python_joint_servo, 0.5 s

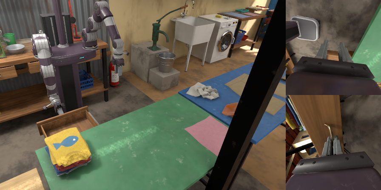R joints 9 84 56 71 -8 -94 -95, 392 -210 708, 90 0 -43, -43 -1 -90, 9. L joints 4 43 -15 115 -1 37 -94, 467 221 1003, 1 1 -100, 100 -1 1, 36. Torso joints 759. Base. Camera 1655 -478 1709, -66 52 -55, 59 80 6
right.servo_j([0.153, 1.461, 0.969, 1.233, -0.134, -1.647, -1.656])
right.gripper.move(0.009)
left.servo_j([0.076, 0.751, -0.264, 2.005, -0.009, 0.641, -1.648])
left.gripper.move(0.036)
torso.move(0.759)
base.move(0.000, 0.000, 0.000)

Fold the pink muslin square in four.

right.servo_j([0.150, 1.460, 0.969, 1.235, -0.132, -1.646, -1.654])
right.gripper.move(0.032)
